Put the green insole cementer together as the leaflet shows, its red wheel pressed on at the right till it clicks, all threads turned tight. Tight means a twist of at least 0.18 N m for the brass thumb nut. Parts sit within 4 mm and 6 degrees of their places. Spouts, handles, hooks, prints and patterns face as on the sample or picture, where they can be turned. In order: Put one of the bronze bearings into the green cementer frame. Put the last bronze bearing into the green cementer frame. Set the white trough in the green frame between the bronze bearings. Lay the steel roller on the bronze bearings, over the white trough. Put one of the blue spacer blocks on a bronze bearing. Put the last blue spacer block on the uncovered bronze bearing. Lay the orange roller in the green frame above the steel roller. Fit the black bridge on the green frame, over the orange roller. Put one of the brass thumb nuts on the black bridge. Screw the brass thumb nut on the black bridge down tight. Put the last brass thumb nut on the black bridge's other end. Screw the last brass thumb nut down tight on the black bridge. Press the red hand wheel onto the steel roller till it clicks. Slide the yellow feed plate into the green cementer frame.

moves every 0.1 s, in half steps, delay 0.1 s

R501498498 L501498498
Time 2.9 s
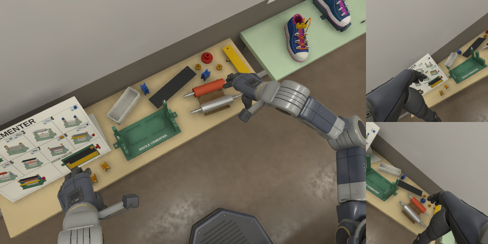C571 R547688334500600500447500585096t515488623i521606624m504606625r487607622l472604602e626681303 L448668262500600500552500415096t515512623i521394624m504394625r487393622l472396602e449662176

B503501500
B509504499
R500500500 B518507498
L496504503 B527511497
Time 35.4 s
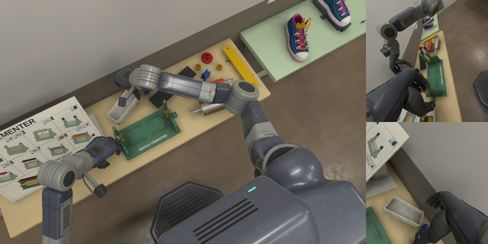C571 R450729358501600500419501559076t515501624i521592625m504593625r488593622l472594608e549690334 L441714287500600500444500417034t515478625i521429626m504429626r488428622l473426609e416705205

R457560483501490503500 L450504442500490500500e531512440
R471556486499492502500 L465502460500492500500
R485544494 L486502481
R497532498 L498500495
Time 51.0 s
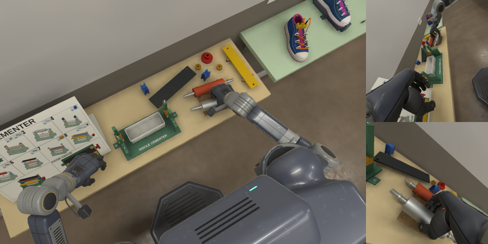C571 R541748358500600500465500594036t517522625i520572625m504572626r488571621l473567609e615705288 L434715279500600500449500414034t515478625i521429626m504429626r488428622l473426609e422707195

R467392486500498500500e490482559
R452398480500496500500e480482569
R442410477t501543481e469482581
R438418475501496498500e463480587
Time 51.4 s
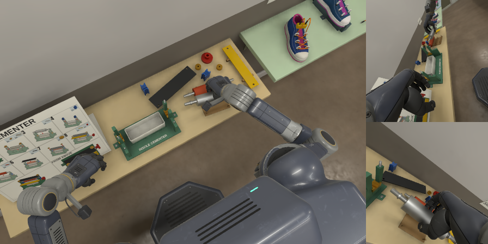C571 R533729355500600500463500593036t517522625i520572625m504572626r488571621l473567609e613702298 L434714279500600500449500414034t515478625i521429626m504429626r488428622l473426609e422707195

R430426473e449474593
R423434469500496500500e435472592
R417448468500494500500e423474585
R412460465500494500500e414476576
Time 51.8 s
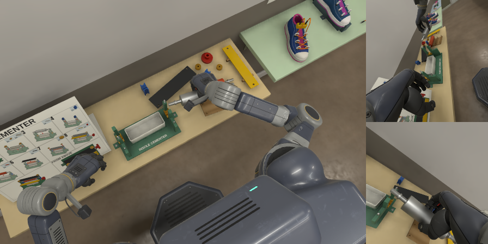C571 R517715349500600500460500592035t517522624i520573625m504572626r488571621l473567609e601696318 L434715279500600500449500414034t515478625i521429626m504429626r488428622l473426609e422707195

R408476463500494500500e409482561
R406488464502494501500e405484548
R404498463502494501500e403486538
R407502462500494500500e403488526
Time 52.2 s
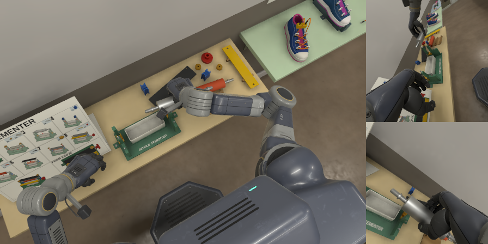C571 R496711342500600500456500590035t517522624i520573625m504572626r488571621l473567609e581692331 L434715279500600500449500414034t515478625i521429626m504429626r488428622l473426609e422707195

R408506460500494500500t500543482r500495499e405488518
R408506463502496501500e407488510
R414512466502496501500e417492502
R425518470500496500500e431496496
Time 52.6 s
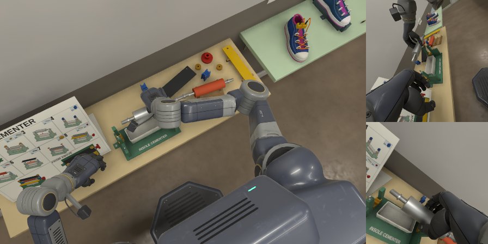C571 R474714334500600500453500588036t516522625i520572625m504572626r487572622l473567609e559690335 L433715279500600500449500414034t515478625i521429626m504429626r488428622l473426609e422707195

R456526480500496500500e463506493
R486528492e495514493
R501516498e506508497
Re504502500
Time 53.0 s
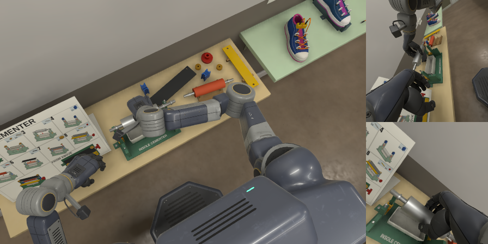C571 R465721331500600500451500587036t516522625i520572625m504572626r487572622l473567609e550691334 L433715279500600500449500414034t515478625i521429626m504429626r488428622l473426609e422707195

hold
R504492497
hold
hold
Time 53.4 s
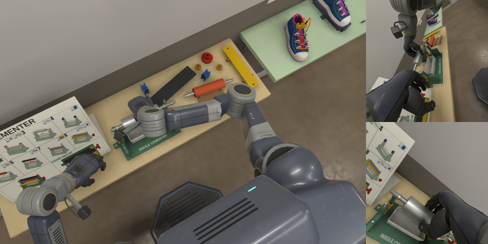C571 R466721331500600500451500587036t516522625i520572625m504572626r487572622l473567609e550692333 L433715279500600500449500414034t515478625i521429626m504429626r488428622l473426609e422707195

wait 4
R505492498
hold
hold
hold
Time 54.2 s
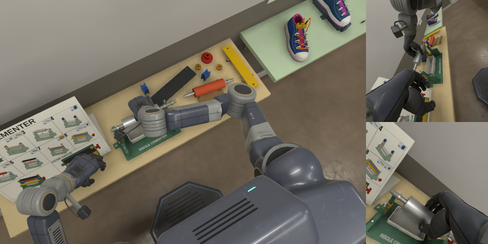C571 R466721331500600500451500587036t516522625i520572625m504572626r487572622l473567609e551692333 L433715279500600500449500414034t515478625i521429626m504429626r488428622l473426609e422707195

R501508498502496497500t500543481i500474492m500485494
R500524496504494493500
R502544497503496495500e503510495
R503556499e512518491
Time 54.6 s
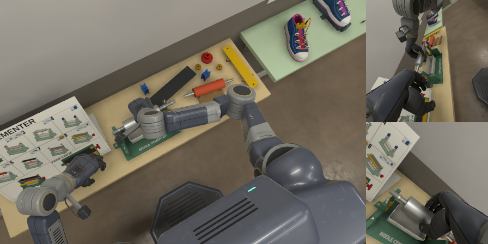C571 R466728330504600501448501586036t515522624i520572626m503572626r487572622l473567609e551693333 L433715279500600500449500414034t515478625i521429626m504429626r488428622l473426609e422707195

R503562499e514524487
R504558497502500501500e511522488
R504544497e508516490
R503526499e504510493
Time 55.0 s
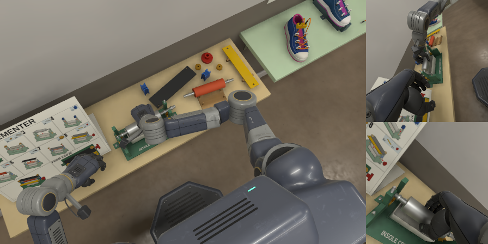C571 R466742330503600502448500585036t515522624i520572626m503572626r487572622l473567609e554698330 L433715279500600500449500414034t515478625i521429626m504429626r488428622l473426609e422707195

R503516499e503506495
R504512497e500504496
R503504499e498502499
R503502499t500533489i500481495m501489496r500496499l499499500e497500501
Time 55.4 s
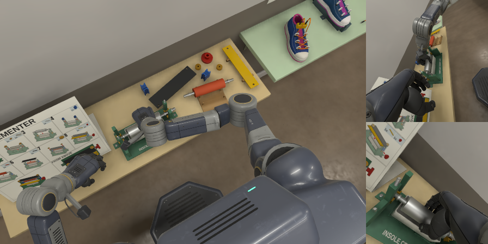C571 R466746331503600502448500586036t515522624i520572626m503572626r487572622l473567609e554700329 L433715279500600500449500414034t515478625i521429626m504429626r488428622l473426609e422707195

Rt500512498i500493499m500496499r500499500l499500500
Rt500499500i500501500m500501500r500501500l500501500
Rt500498500i500502500m500502500r500502500l500503500
Rt500498500i500503500m500503500r500504500l501504500
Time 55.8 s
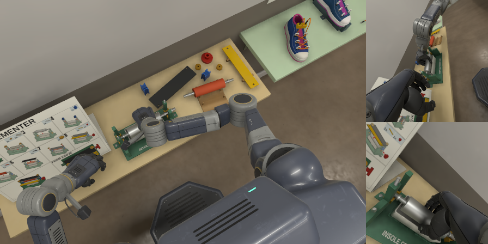C571 R466746331503600502448500586040t515519625i520574626m503574626r487574622l473568609e554700329 L433715278500600500449500414034t515478625i521429626m504429626r488428622l473426609e422707195

Rt500497499i500504500m500504500r500504500l500505500
Rt500489499i500511500m500510500r500510500l500515500
Rt500492500i500507500m501506500r500507500
Rt500496500i500502499r501503500
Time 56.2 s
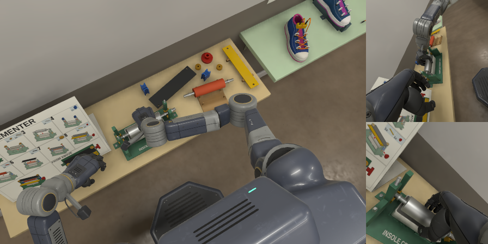C571 R466746330503600502448500586057t515511624i521583626m503583626r487583622l473582609e554700329 L433715278500600500449500414034t515478625i521429626m504429626r488428622l473426609e422707195

Rm501499499
hold
Rt500501500
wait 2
R503476502t500505500i500495500m500495500r500495500l500495500
R510454508
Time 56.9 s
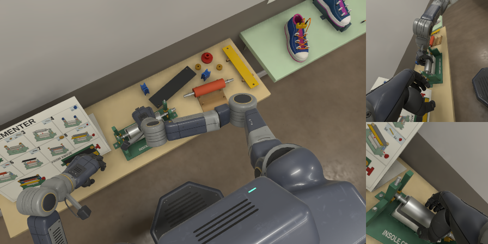C571 R466745331504600502448500586054t515512624i521581625m504581625r488582622l473584609e554700329 L433715278500600500449500414034t515478625i521429626m504429626r488428622l473426609e422707195

R529440523500498500500t500505500i500495500m500495500r500495500l500495500
R545434539500494500500t500504500i500497500m500496500r500496500l500497500e547472522
R555434549499492502500t500504500m500499500e561468522
R561438555497494501500t501515497i500493499m500497499e567472514
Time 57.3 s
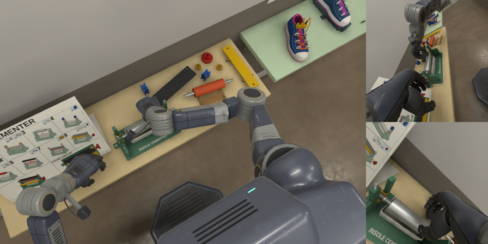C571 R474730339503600502445500584042t515518624i520575625m504575625r488575622l473578609e564694333 L433715278500600500449500414034t515478625i521429626m504429626r488428622l473426609e422707195

R566448559498494499500t500503500i500499500m500499500e572478506
R568462563500492500500t501511498i500494499m500496499e579482498
R571478567499492502500t500493502i501503501m500501501e582488488
R572492568499492502500e580494480
